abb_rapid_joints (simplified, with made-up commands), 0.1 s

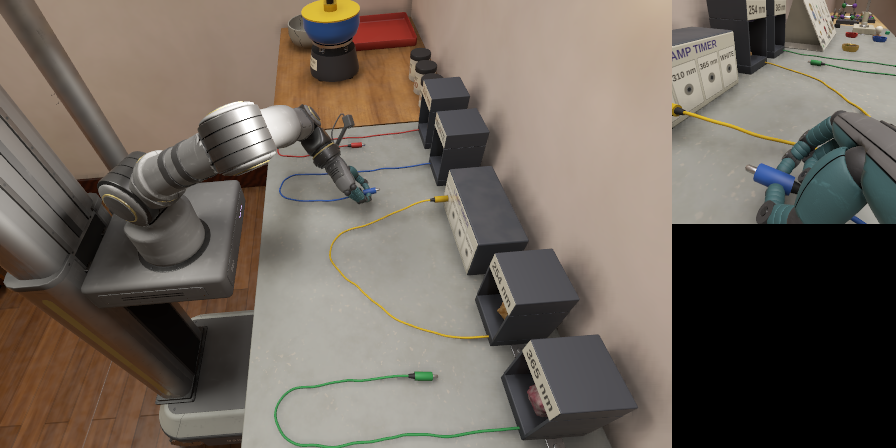R joints -155 -57 -112 120 74 -97 17, 483 86 28, 68 -1 -74, -2 -100 0, 2, tips 15 26 91, 16 45 92, 6 36 56. Torso joints 524. Base. Camera 409 -506 631, -1 65 -76, 100 -6 -6
MoveAbsJ [-155.3,-57.0,-112.3,119.5,74.3,-97.0,17.1], v10, fine, tool0;
g_MoveTo 2.3;
Set_thumb [14.6,25.8,90.7];
Set_index [15.9,45.1,92.0];
Set_middle [5.8,36.4,56.3];
Set_torso [523.7];
Set_base [0.0,0.0,0.0];

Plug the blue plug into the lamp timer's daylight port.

MoveAbsJ [-145.8,-51.8,-107.2,119.2,76.6,-93.5,7.8], v400, fine, tool0;
g_MoveTo 0.0;
Set_thumb [16.8,43.6,80.4];
Set_index [19.7,27.0,78.5];
Set_middle [5.8,36.4,54.8];
Set_base [0.1,0.0,0.0];
